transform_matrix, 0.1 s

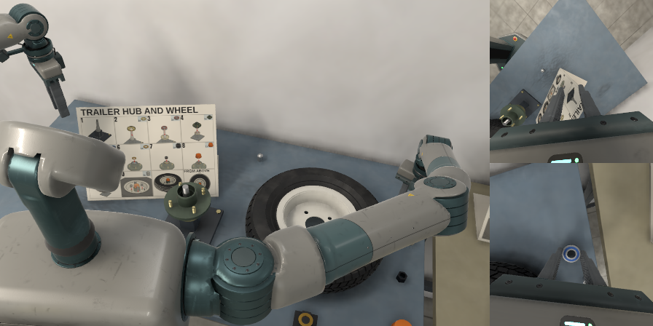R 588 -711 35, 1 0 -100, -57 -82 0, 46. L 637 315 323, -1 0 -100, 74 67 -1, 37. Base. Camera -266 -266 1086, 69 5 -72, 8 -100 1
right matrix: 0.818 -0.575 0.007 0.588 -0.575 -0.818 0.000 -0.711 0.006 -0.004 -1.000 0.035; gripper: 0.046
left matrix: -0.673 0.740 -0.009 0.637 0.740 0.673 0.001 0.315 0.006 -0.006 -1.000 0.323; gripper: 0.037
base: 0.000 0.000 0.000

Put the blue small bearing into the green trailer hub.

right matrix: 0.818 -0.575 0.007 0.586 -0.575 -0.818 0.001 -0.693 0.005 -0.005 -1.000 0.093; gripper: 0.036
left matrix: -0.673 0.740 -0.008 0.637 0.740 0.673 -0.002 0.315 0.004 -0.007 -1.000 0.323
